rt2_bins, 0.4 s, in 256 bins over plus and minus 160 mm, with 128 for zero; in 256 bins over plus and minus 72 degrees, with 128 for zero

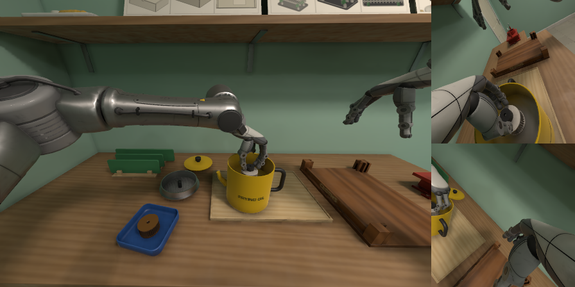R 408 -537 292, 0 0 -100, 100 0 0, 104, tips 9 -10 133, 25 112 135, 7 113 135, -11 113 131. L 508 -236 150, 0 1 -100, -19 98 1, 33, tips 15 -26 134, 26 -75 135, 7 -75 135, -11 -43 71. Base. Head -14 24. Camera 143 -25 410, 89 -22 -41, -24 -97 0

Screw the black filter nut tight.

0 128 128 128 128 128 128 0 128 128 128 128 128 128 128 128 128 128 128 128 129 129 128 128 128 208 173 128 128 128 128 128 128 128 128 128 128 128 129 128 128 128 128 128
